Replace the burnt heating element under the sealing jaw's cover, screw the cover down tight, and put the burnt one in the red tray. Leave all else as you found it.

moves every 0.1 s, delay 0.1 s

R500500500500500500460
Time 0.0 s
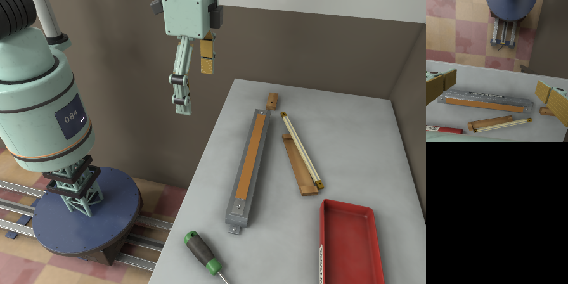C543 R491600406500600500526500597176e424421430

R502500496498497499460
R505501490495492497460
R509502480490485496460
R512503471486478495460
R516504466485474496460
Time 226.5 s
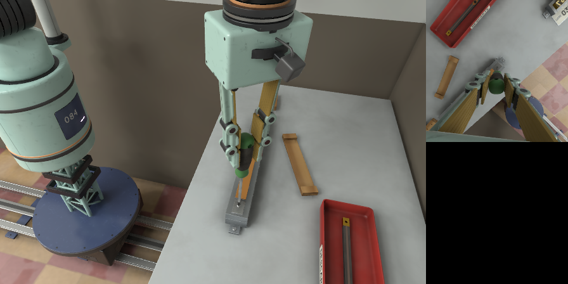C543 R516592346500600500403500475033e437438400

R500504500501543500500
R500504500501543500500
R500503500501543500500
R499503501500542500500
R499503501500542500500
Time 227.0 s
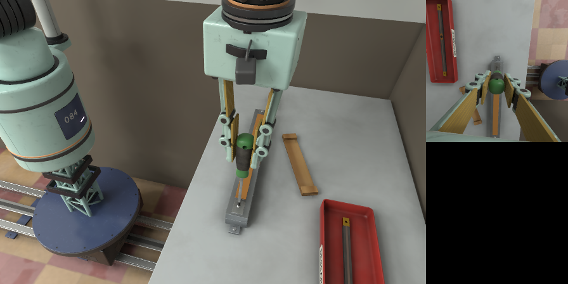C543 R516592346500600500410500543033e437438400

R500504501501542500500
R500504500501543500500
R500503500501543500500
R500503501501543500500
R500503501501543500500
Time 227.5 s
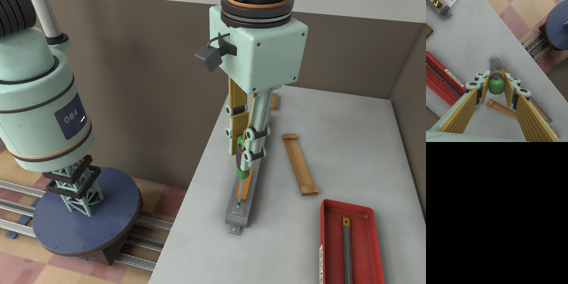C543 R516592346501600499471501596033e437437400

R500503501501542500500
R500503501501542500500
R500503500502543499500
R500503500502543499500
R500503501501542499500
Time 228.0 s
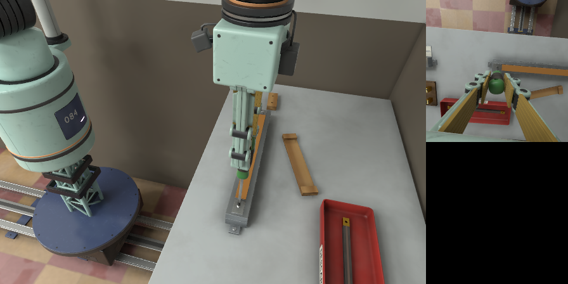C543 R516592346500600499539501592033e437437400

R501503501501542500500
R501503501501543500500
R501503500501543499500
R500503501501543498500
R500503500501542498500
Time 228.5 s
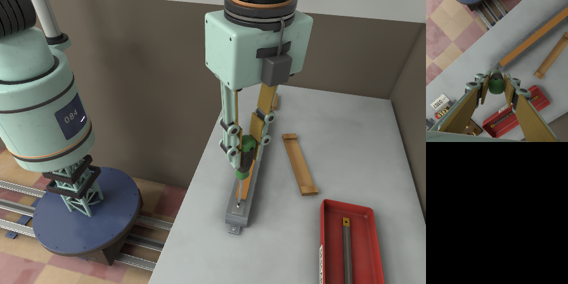C543 R516592346499600499592501540033e438438400

R501503500501542499500
R501503500501543499500
R501503500500543499500
R500503500500542499500
R500503500500542499500
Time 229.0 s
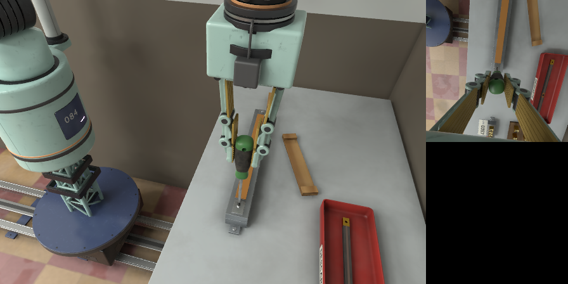C543 R516592347499600500594501465033e438438400

R500503500500543499500
R500503500500543499500
R501503500500542500500
R501503500500542500500
R500503500500543500500
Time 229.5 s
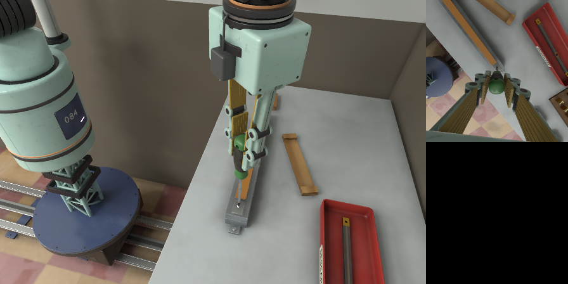C543 R516592346500600500544500410033e437438400

R499503500500543499500
R499503500500542499500
R500503500500537500500
R500503500500528500500
R500503500500516500500
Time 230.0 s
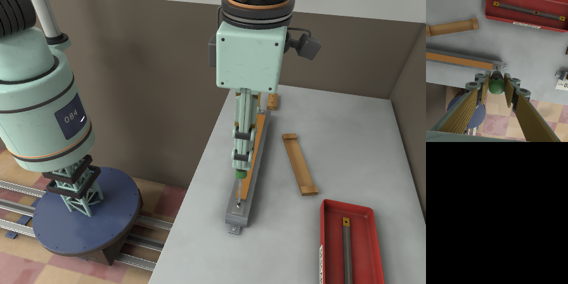C543 R516592346500600500468500405033e437438400

R499503500500507500500
hold
R500503500
hold
R500501501500495500500
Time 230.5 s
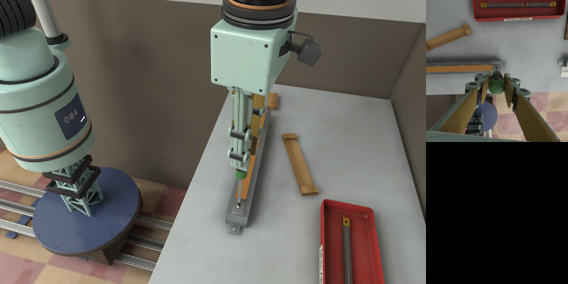C543 R516592346500600500459500409033e437438400

R500499500500488500500
R500498500500477500500
R500498500500466500500
R500498500500460500500
R500499500500458500500
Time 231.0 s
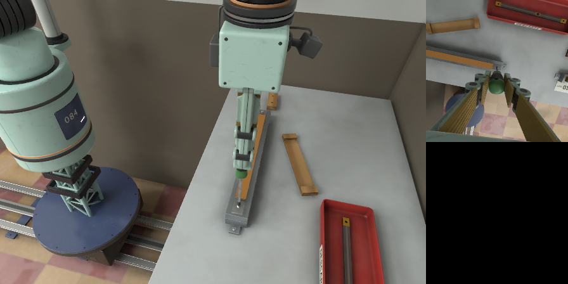C543 R516592346500600500497500400033e437438400

R500500500500458500500
R500500500500458500500
R500500500500458500500
R500500500500457500500
R500500500500458500500
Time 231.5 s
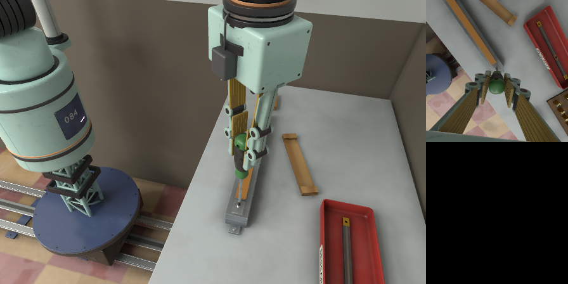C543 R516592346500600500567500426033e437438400

R500500500500458500500
R500500500499458500500
R500500501499457500500
R500500500500457500500
R500500500500457500500
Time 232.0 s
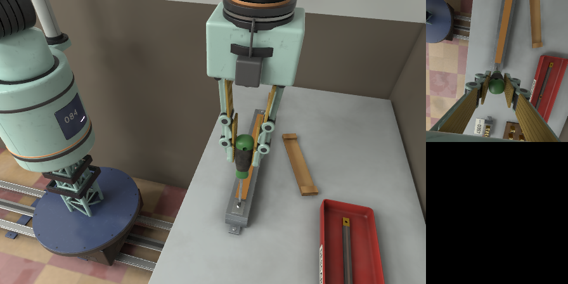C543 R516592347500600500599500486033e437438400

R500500500500458500500
R500500500500458499500
R500500500500458500500
R500500500500457500500
R500500500500457500500
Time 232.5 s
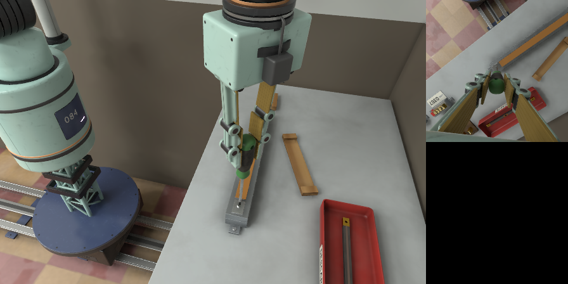C543 R516592346500600500576500565033e437437400

R499500500500457499500
R499500500501457500500
R500500500500458500500
R501500500500458500500
R500500500500458500500
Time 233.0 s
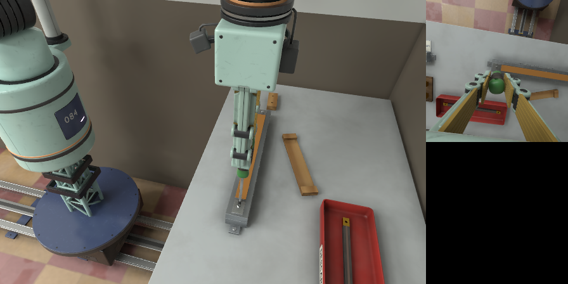C543 R516591346500600500516500599033e437437400

R500500500500458500500
R500500500500457500500
R500500500501457500500
R500500500501457500500
R500500499500458500500
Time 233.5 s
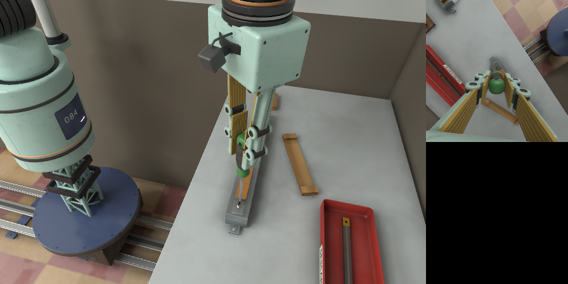C543 R516591346500600500443500582033e437437400

R500500500500458500500
R500500500500464500500
R500500500500473500500
R500501500
R500503500500501500500
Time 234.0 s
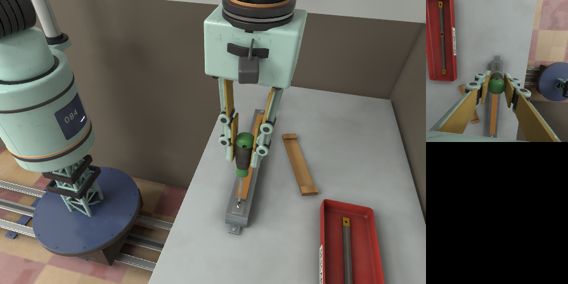C543 R516592346500600500403500526033e437438400

R500504500500517500500
R500502501500531500500
R500502500501539500500
R500502500501541500500
R500502500501541500500
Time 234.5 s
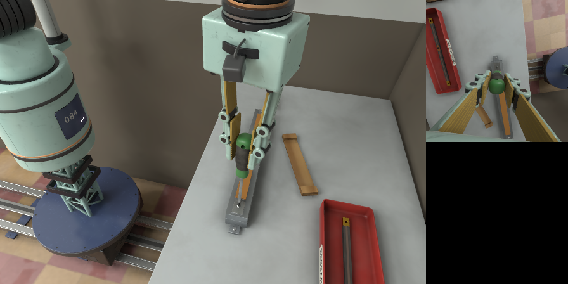C543 R516592346500600499419500559033e437438400

R500502501500541500500
R500502501500541500500
R500502500501541500500
R500502500501541500500
R500502500501541500500
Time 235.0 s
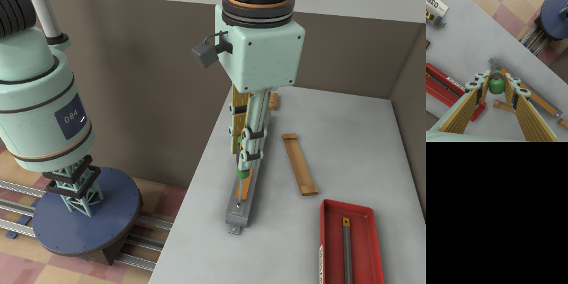C543 R516592346500600499480501598033e437438400

R500502501501541500500
R500502500501541499500
R500502500501541499500
R500502500501541499500
R501502500501541500500
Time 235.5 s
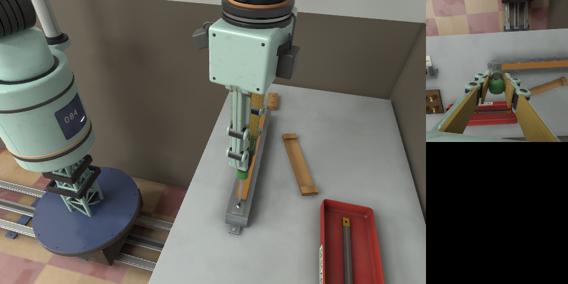C543 R516592346500600499550501586033e437437400

R501502501501541500500
R501502501501541499500
R500502500501541499500
R500502500500541499500
R501502500500540499500
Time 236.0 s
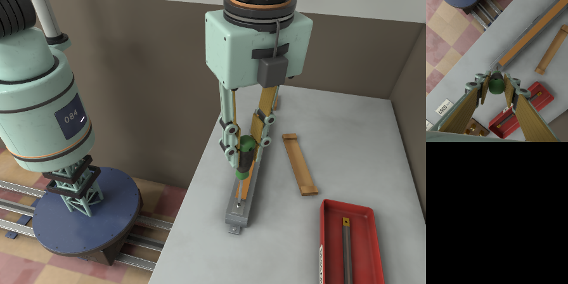C543 R516592346499600499595501531033e438438400

R500502500500541499500
R500502500500541499500
R501502499500541499500
R501502500500541499500
R500502499500541499500
